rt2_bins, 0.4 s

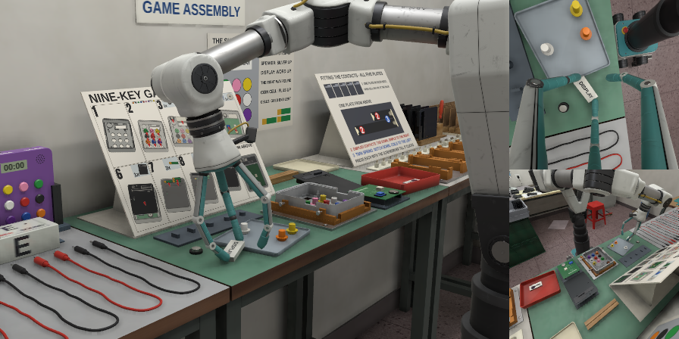R 393 192 805, -17 -22 -96, -78 63 -1, 60, tips 0 -37 200, 29 17 200, -32 21 201. Camera -253 887 1151, 65 -73 -22, -75 -67 1

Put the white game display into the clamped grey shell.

0 131 129 128 128 128 128 191 128 131 127 126 127 126 132 124 126
